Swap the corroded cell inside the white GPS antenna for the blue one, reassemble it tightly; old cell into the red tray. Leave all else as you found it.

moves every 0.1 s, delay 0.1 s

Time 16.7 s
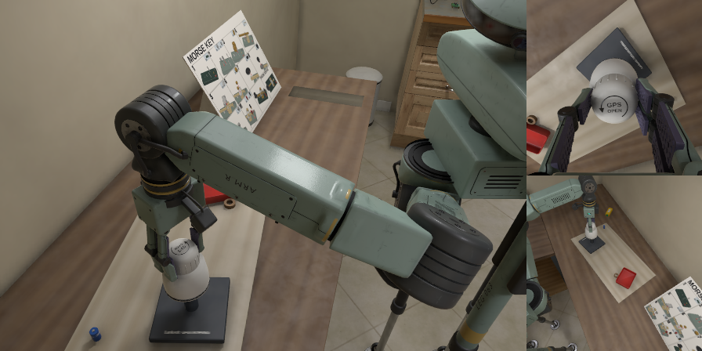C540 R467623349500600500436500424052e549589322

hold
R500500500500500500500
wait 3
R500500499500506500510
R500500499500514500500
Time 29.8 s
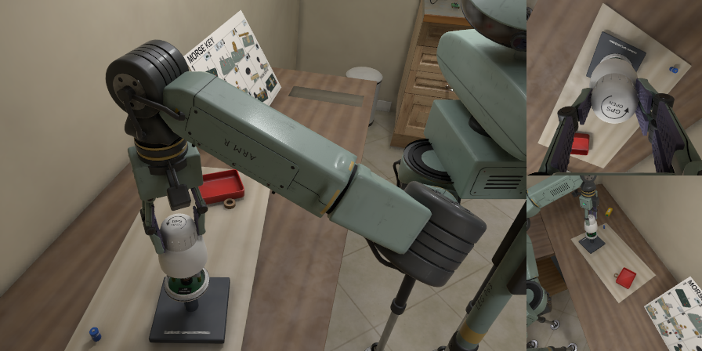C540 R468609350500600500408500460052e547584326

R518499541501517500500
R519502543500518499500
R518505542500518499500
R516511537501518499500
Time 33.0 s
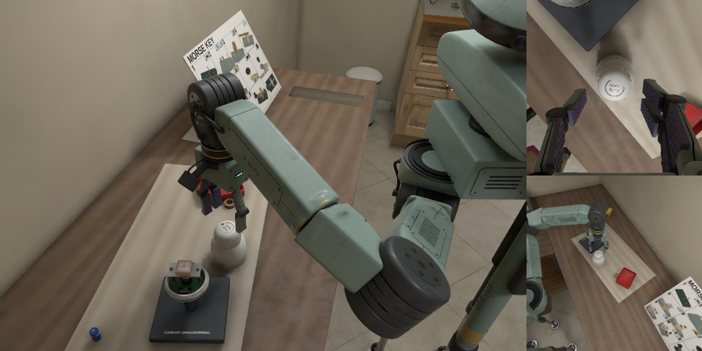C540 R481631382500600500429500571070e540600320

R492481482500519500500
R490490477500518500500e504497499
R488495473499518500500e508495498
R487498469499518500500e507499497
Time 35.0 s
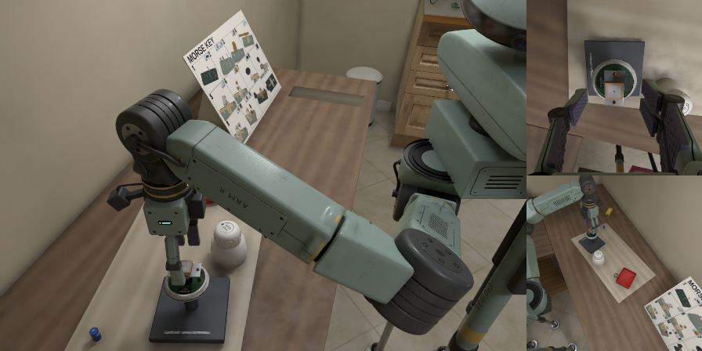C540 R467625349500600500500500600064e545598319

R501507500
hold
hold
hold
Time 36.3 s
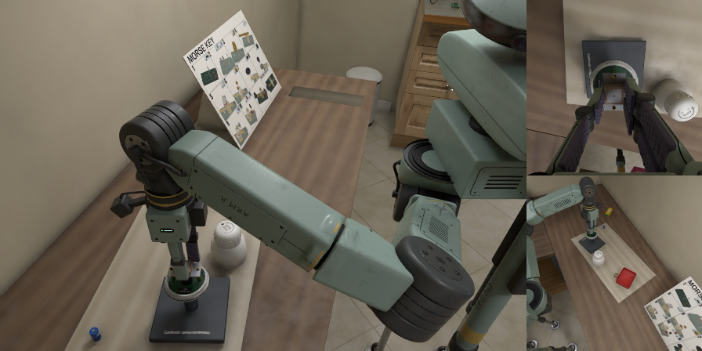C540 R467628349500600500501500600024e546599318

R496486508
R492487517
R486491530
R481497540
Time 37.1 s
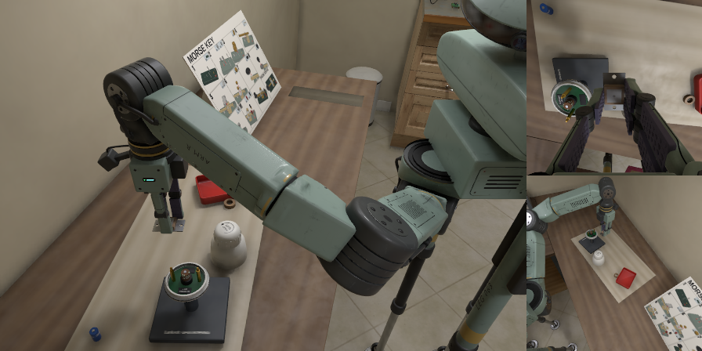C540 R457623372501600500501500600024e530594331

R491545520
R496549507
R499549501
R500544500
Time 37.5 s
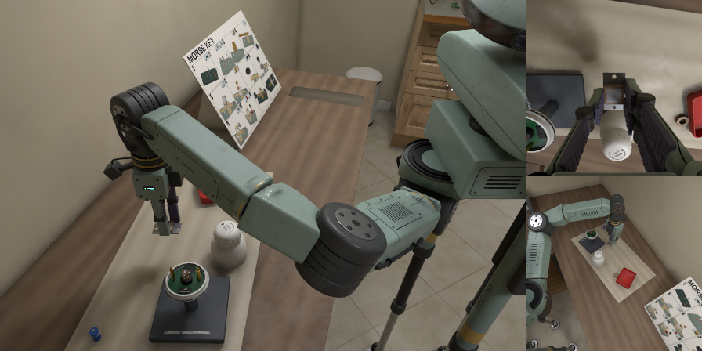C540 R452637381500600499501501600024e524600332

R500534500
R501524500
R500515499
R500511500
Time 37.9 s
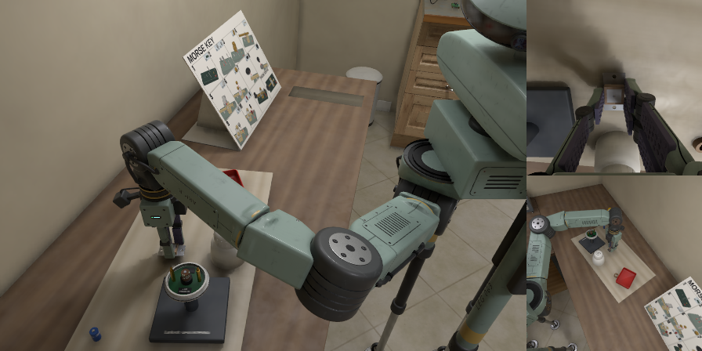C540 R452655381500600500501500600024e524607328

R500506500
hold
hold
R500500500500500500510
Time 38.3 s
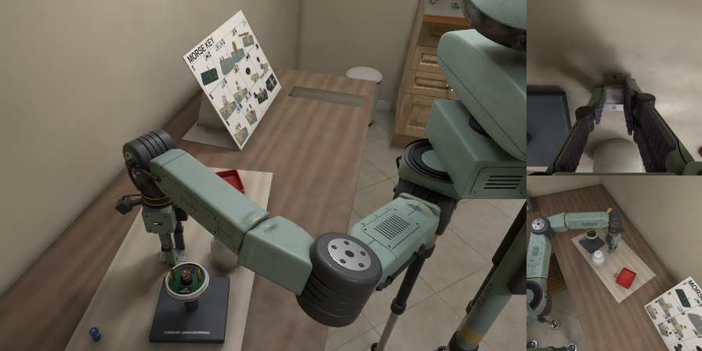C540 R452658381500600500501500600024e524609328

hold
hold
hold
R500498500
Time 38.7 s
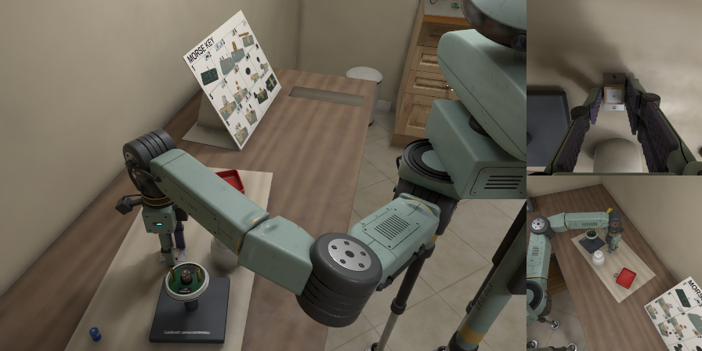C540 R452658381500600500501500600034e524609328

R500489500
R500477500
R500464500
R500455500
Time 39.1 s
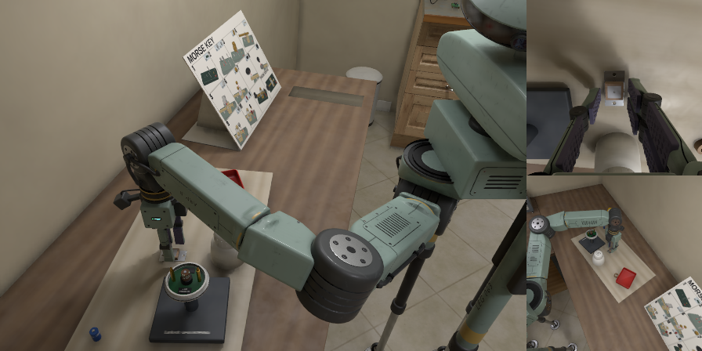C540 R452653381500600500501500600034e525606329

R501449499
R503449495e501480510
R509456482
R515469468
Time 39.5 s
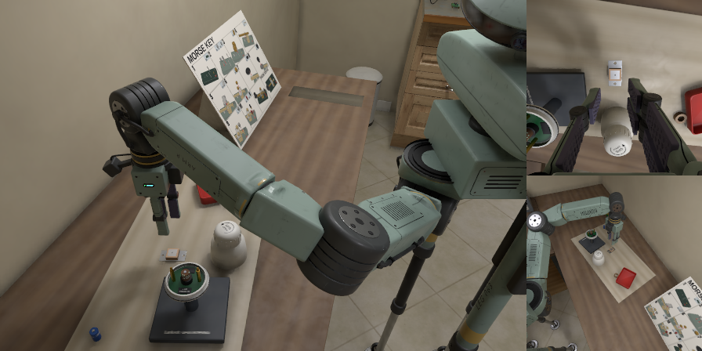C540 R453632380500600500501500600034e525597333

R519484457
R522495453
R521501455
R518502461
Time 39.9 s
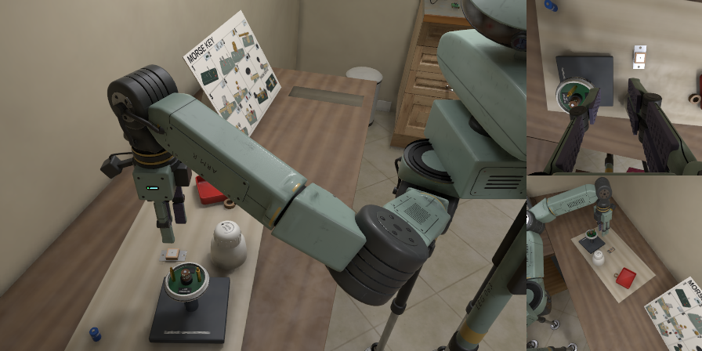C540 R459624366500600500501500600034e536595325

R514501470
R509501479
R505501489
hold
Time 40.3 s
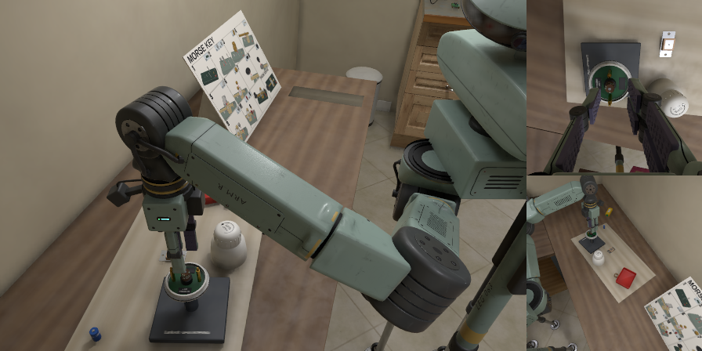C540 R467624350500600500501500600034e545597319

R500500500
hold
R500501500500500500492
R500505500
R500511500
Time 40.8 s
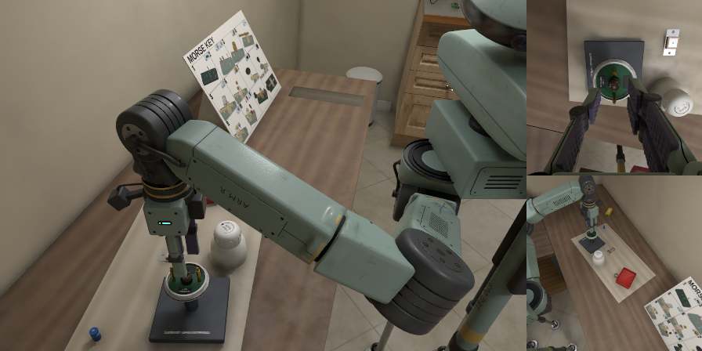C540 R467624349500600500501500600034e545597319

R500514500
R500514500
R500513501
R500511501
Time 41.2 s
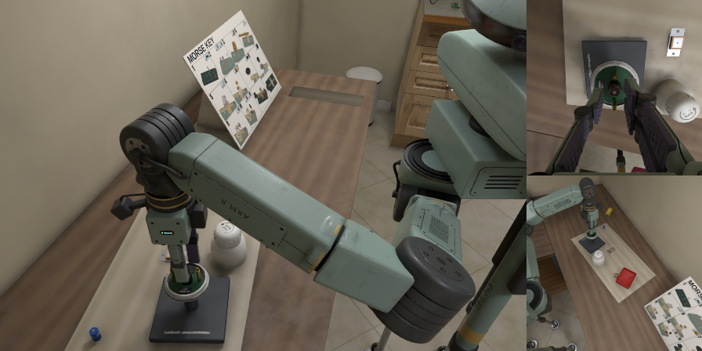C540 R467630349500600500501500600026e546600317

R500506500
hold
hold
R500500500500500500474
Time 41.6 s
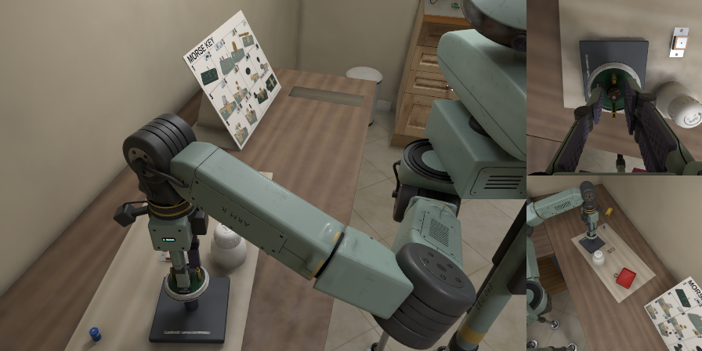C540 R467633349500600500501500600026e546601317

hold
hold
hold
hold
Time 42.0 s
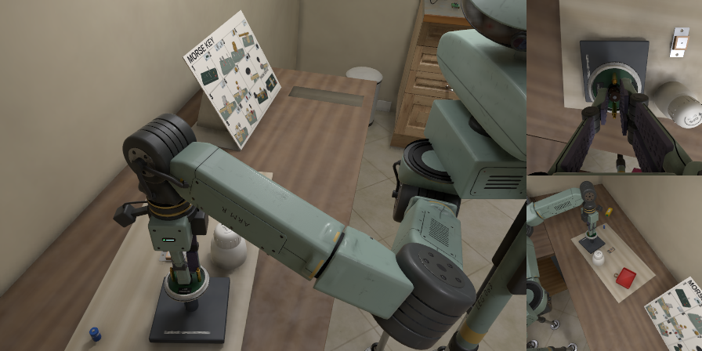C540 R467633349500600500501500600013e546601317

hold
R500499501
R499494501
R499488501
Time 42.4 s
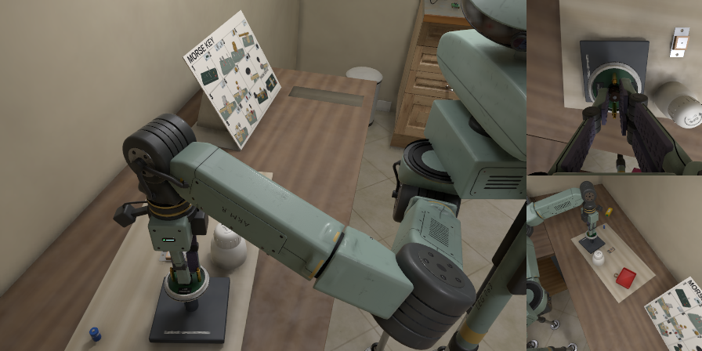C540 R467633349500600500501500600012e546601317

R500480501
R500474503
R502477516501500502500
R503483531501500504500
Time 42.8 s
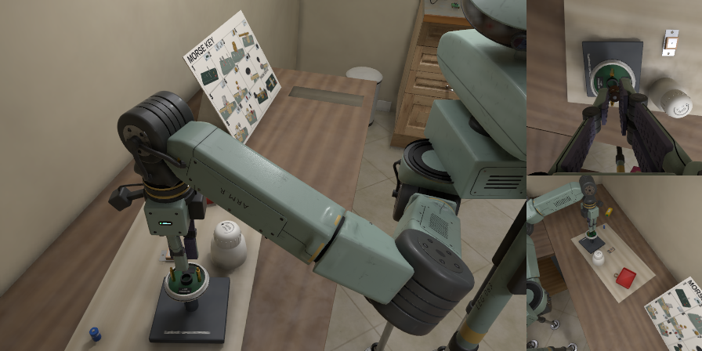C540 R467625350500600500501500600012e545597319

R504490544502500506500
R505497551503500506500
R505501554503500507500
R505501555503500507500
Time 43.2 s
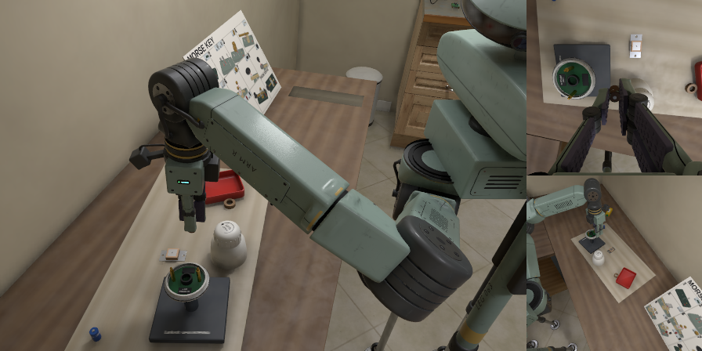C540 R469621370491600503501497600012e544594321

R506501554503500507500
R505501555504500507500e486499509
R505503553504500506500e476510509
R505506554503500506500e474509511
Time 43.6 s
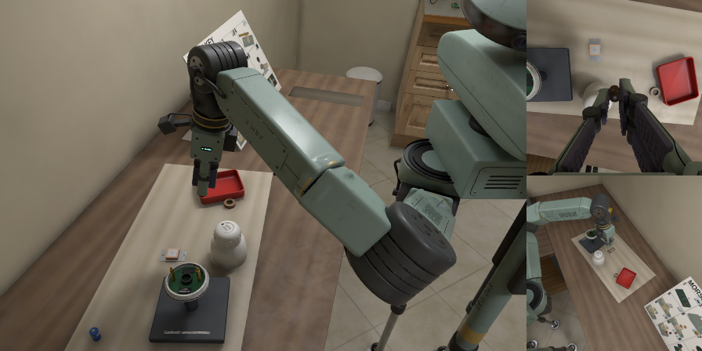C540 R471621390482598506501494600012e540592325

R505512552502500505500e472510514
R505517550502500504500e470512516
R504526548502501503500e473510517
R504531543501500502500e477507517
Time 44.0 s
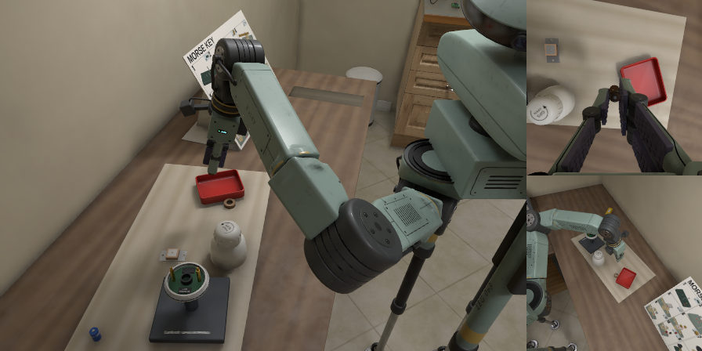C540 R474627416474596509502491600012e528596331

R504531536501500501500e474517516
R503529530e474521515
R502524522e483513512
R502517515e491505509
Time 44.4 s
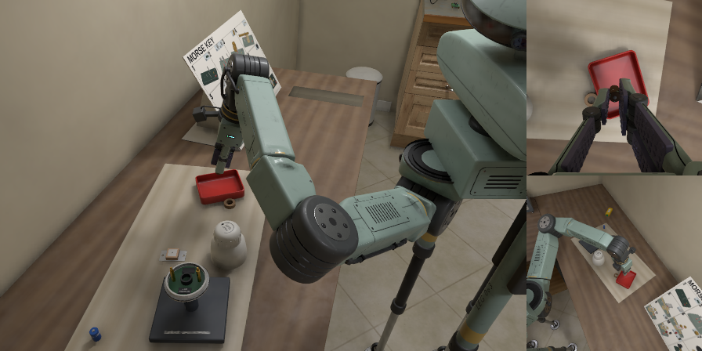C540 R475640430473596510502490599012e517602339

R501508507e496502504
Re498502501
hold
hold
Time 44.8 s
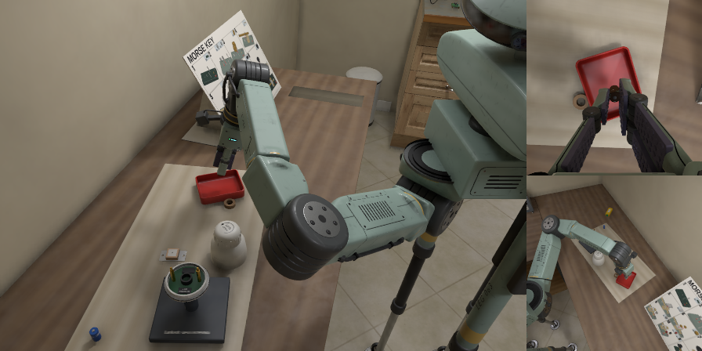C540 R475643433473596510503490599012e514603341

R499509501
R497519501
R495523501
R496520501
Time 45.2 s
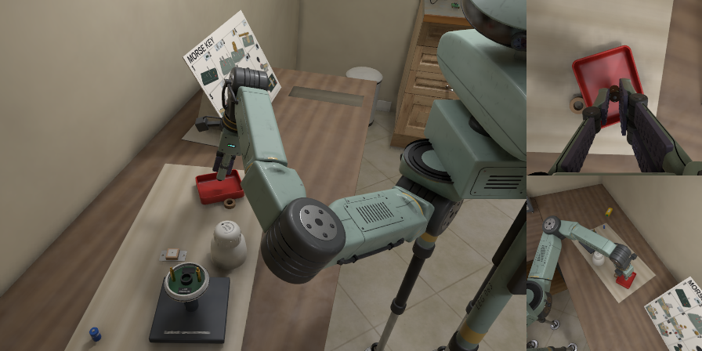C540 R475648434473596510502490599012e514605341

R498515501
R500510500
R500505500
R500502500
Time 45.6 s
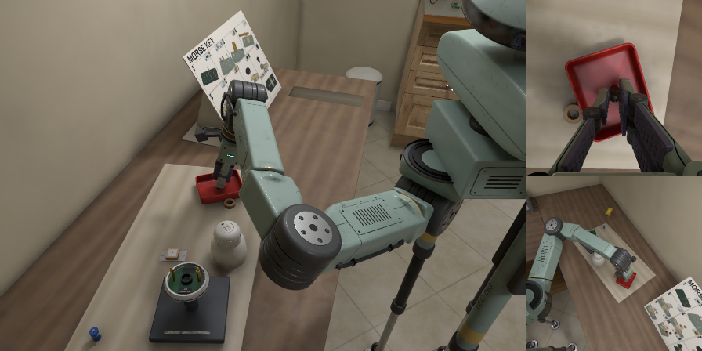C540 R474655434473596510502490599012e513608341

hold
hold
R500500500500500500518
hold
hold
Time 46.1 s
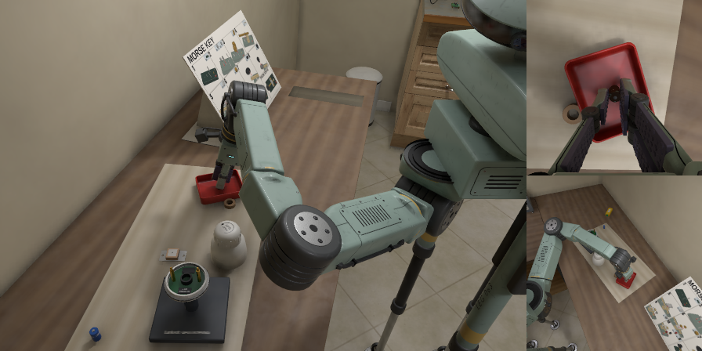C540 R474655434472596510503490599017e513608341

R500500500
hold
hold
R500494500
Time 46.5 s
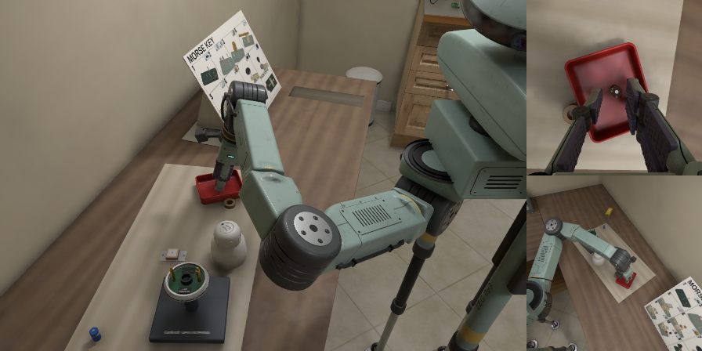C540 R474655434472596510503490599030e513608341

R501483500
R499473495
R495466487499500499500
R488472475499500498500
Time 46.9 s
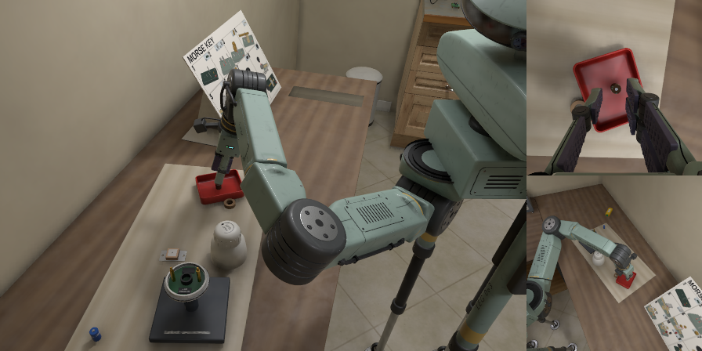C540 R473646432472596510503490599030e514605341

R481486462499500497500
R477498452499500496500
R476502450499500496500
R476502451498500496500e510512485
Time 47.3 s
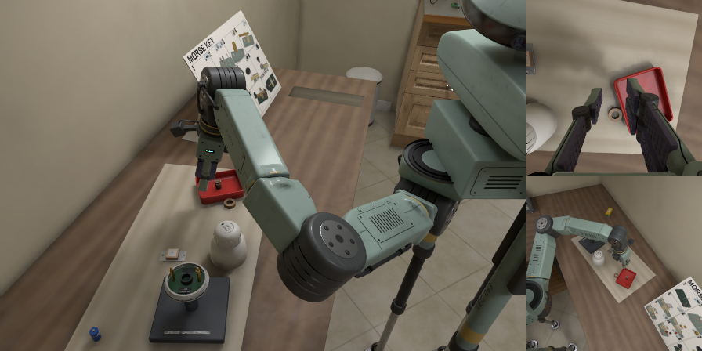C540 R465641415477597509502491600030e519605334

R475501450498500496500
R476501451498500496500
R476501450498499496500
R476502452497499497500
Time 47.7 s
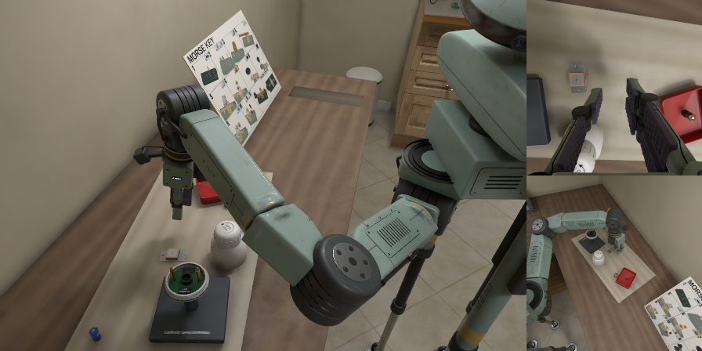C540 R455641394484598507502493600030e524610328

R476502452497500497500
R476501451498500496500
R476501450498500496500e501490503
R475501450498500497500e499488505
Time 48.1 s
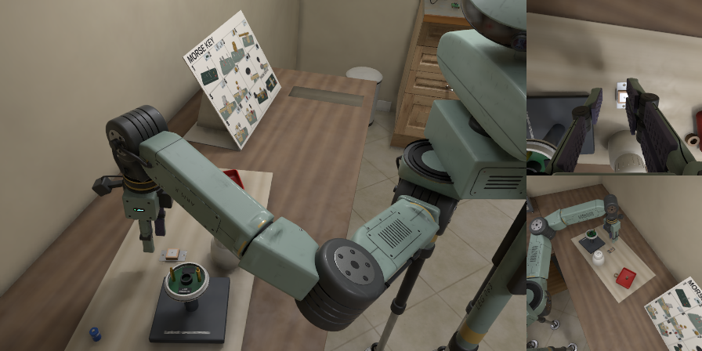C540 R444642373490599505501495600030e525611327

R475500450497500497500
R476501452497500497500
R476502452498500497500
R476503454498500497500
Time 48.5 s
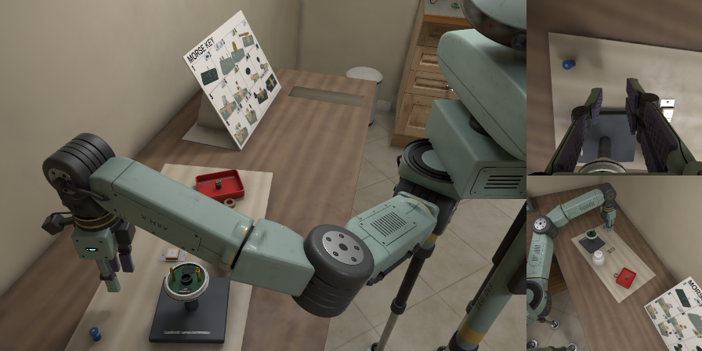C540 R434642351496600502501498600030e522608330

R478505459497500497500
R484509470
R492515486
R497514495499500500500
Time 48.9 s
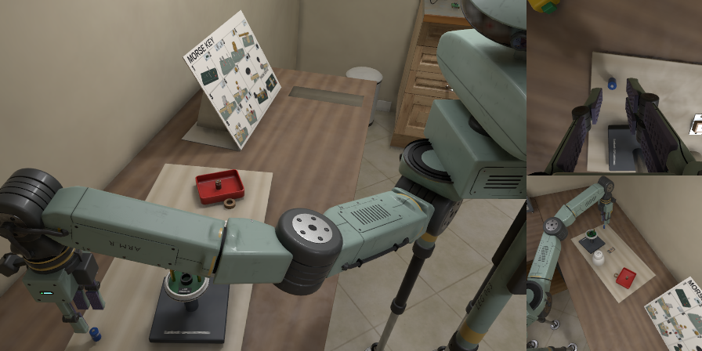C540 R426645336500600501501499600030e513608339

R499506499499500500500
R499501501
hold
hold
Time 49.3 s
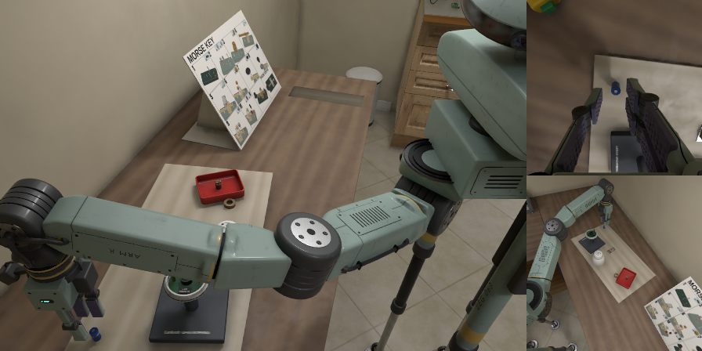C540 R426648335500600500501500600030e513610339

R502505501
R505509502
R504512502
R501512501
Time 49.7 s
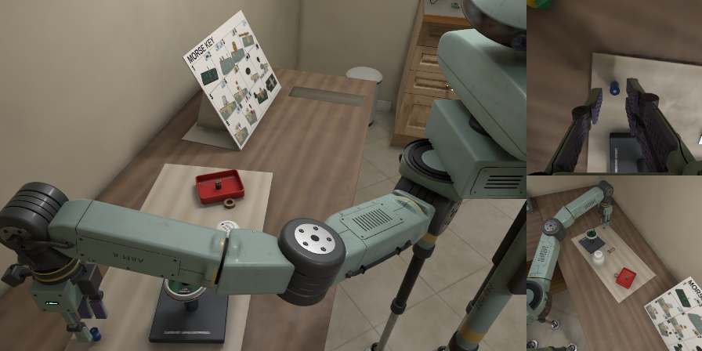C540 R427651336500600500501500600030e515611337

R500512500
R500510500
R500506500
hold
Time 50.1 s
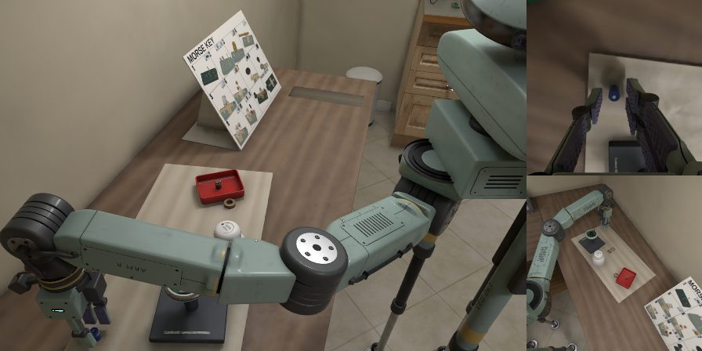C540 R427655336500600500501500600030e515614335

hold
hold
R500500500500500500470
hold
hold
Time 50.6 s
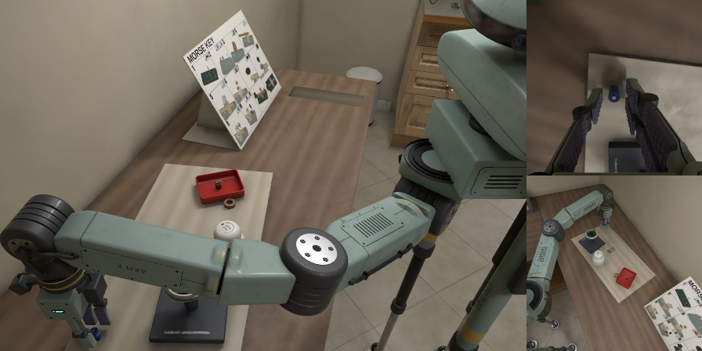C540 R427656336500600500501500600029e515614335

hold
hold
hold
hold
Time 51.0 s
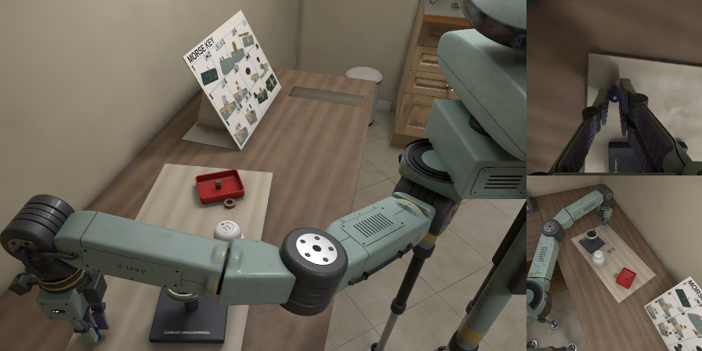C540 R427656336500600500501500600012e515614335

hold
R500495500
R500485500
R504473502
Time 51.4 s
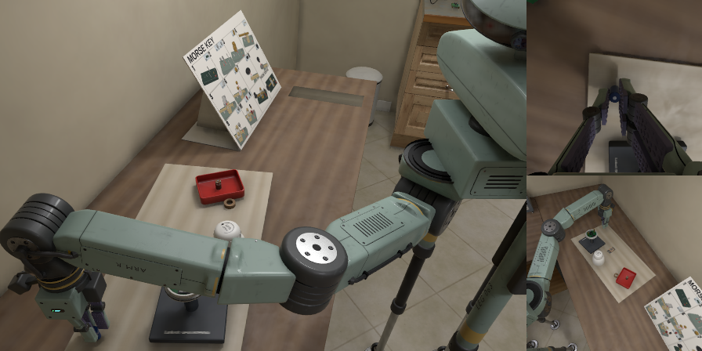C540 R427654336500600500501500600012e515614335

R509463503
R516459505
R523457508
R528459509
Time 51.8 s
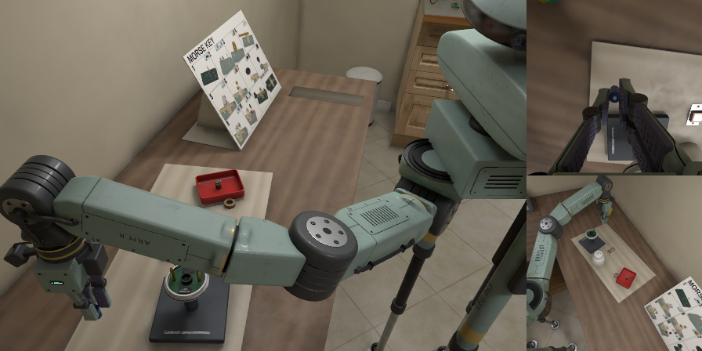C540 R432638338499600500501500600012e517606336

R531461510
R536467512
R541475514
R545485515
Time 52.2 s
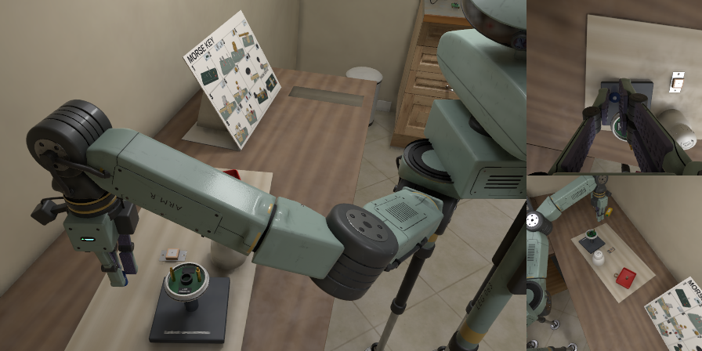C540 R446623343499600499501501600012e527598330

R547493516
R541504514
R529514509e519511484
R517520505
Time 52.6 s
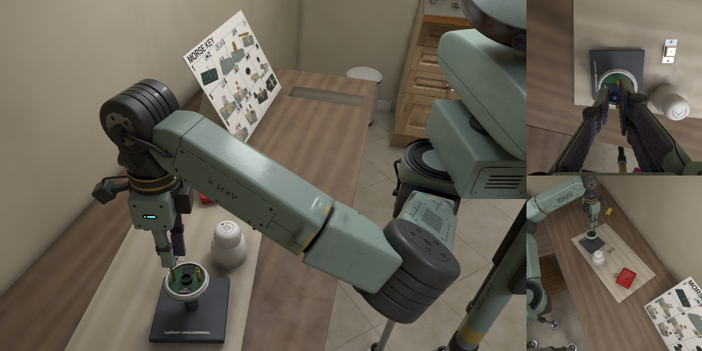C540 R463621348499600499501501600012e542596322

R506520502
R501515501
hold
hold
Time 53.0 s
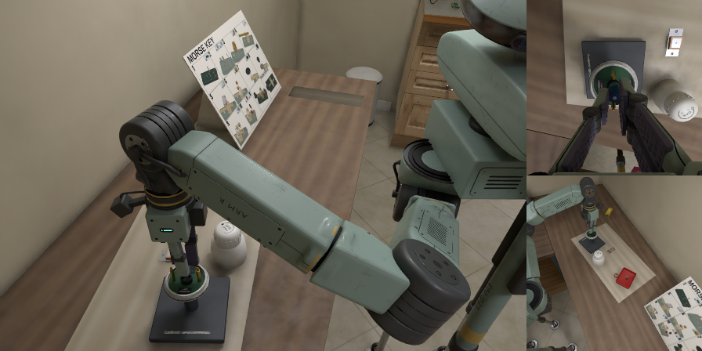C540 R467628350500600500501500600012e545600318

hold
R500501500
R500504499
R500505499
R500505499
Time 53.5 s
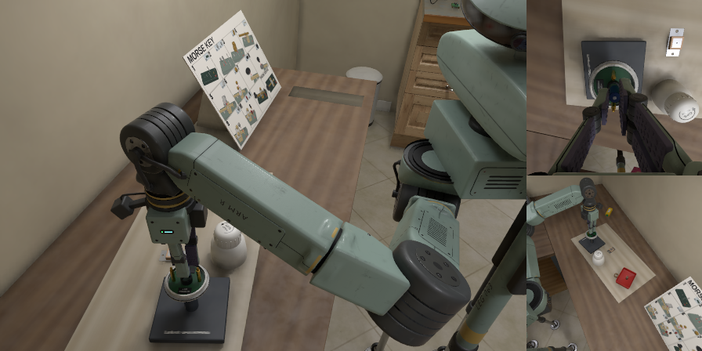C540 R467629349500600500501500600012e545601317

R500505500
R500506500
R500506500
R500507500
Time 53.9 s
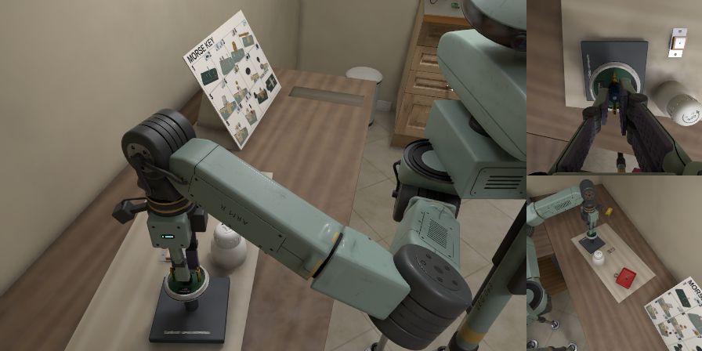C540 R467631349500600500501500600012e545602317

R500508500
R500509500
hold
hold
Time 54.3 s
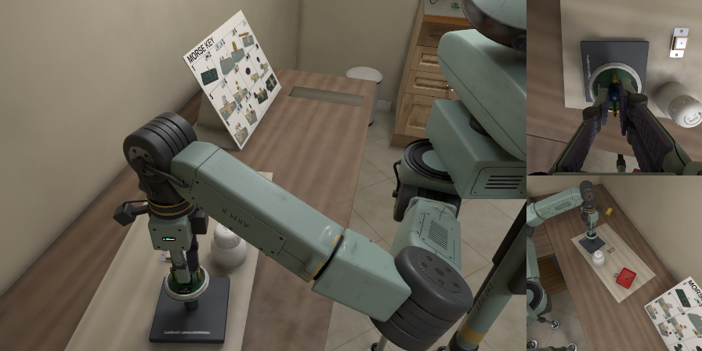C540 R467633349499600500501500600012e546603316

R500505501
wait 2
R500502500
R500499500
hold
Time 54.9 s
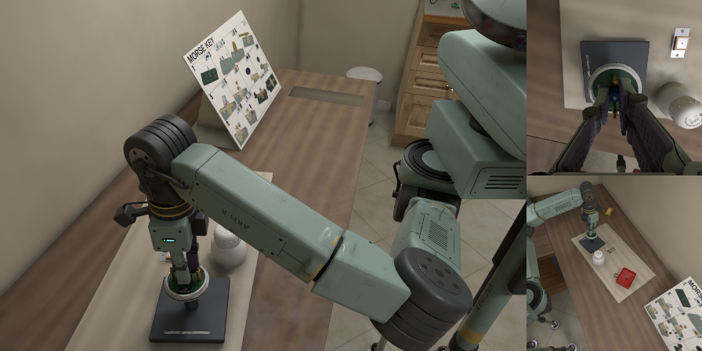C540 R467633349500600500501500600012e546603316

hold
R500499501500500500526
hold
hold
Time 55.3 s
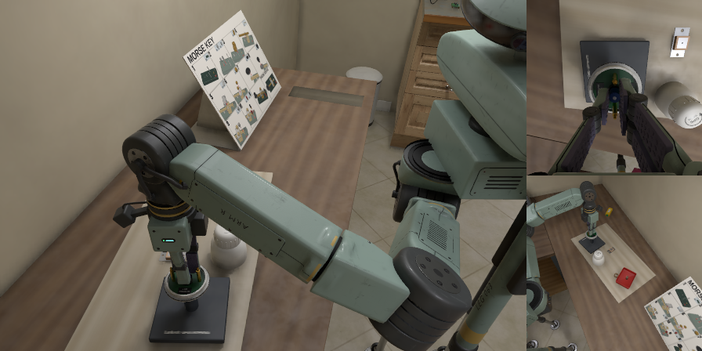C540 R467633349500600500501500600013e545603316

hold
hold
hold
R500494500
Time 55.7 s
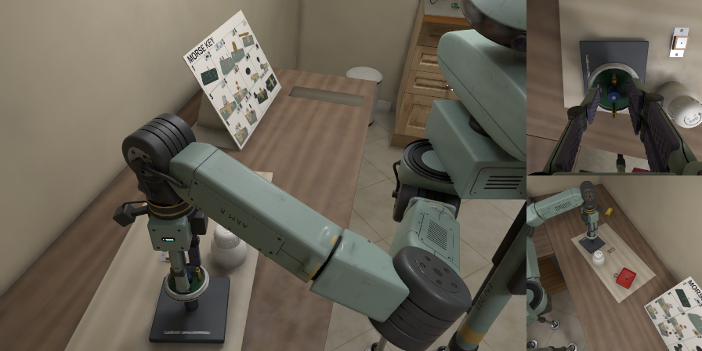C540 R467632349500600500501500600038e545603317

R500483500
R496478508
R489481523
R483489537
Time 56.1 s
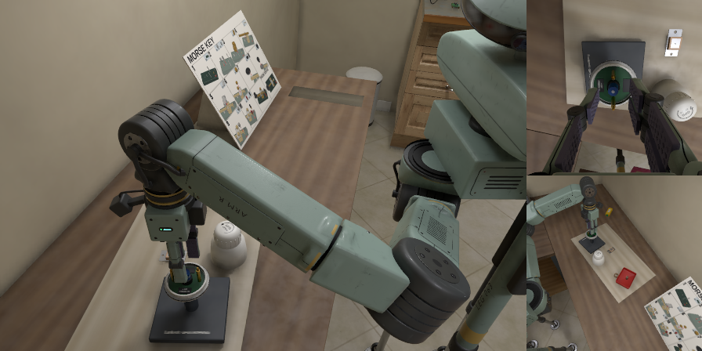C540 R467626351500600500501500600038e544599319

R479495546
R477503548
R478512547
R482525540
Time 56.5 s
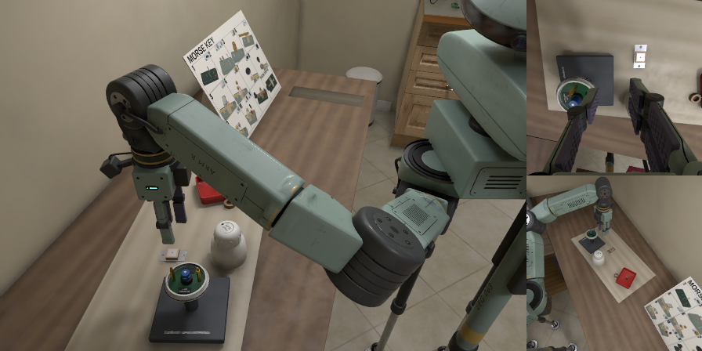C540 R458624368500600500501500600038e532596328

R488539527
R493547514
R497546504
R500539500
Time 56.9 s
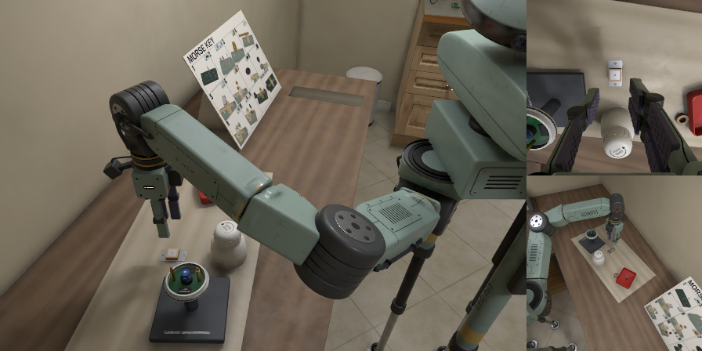C540 R452639381500600499501501600038e524601332

R501528499
R501517500
R500507500
hold
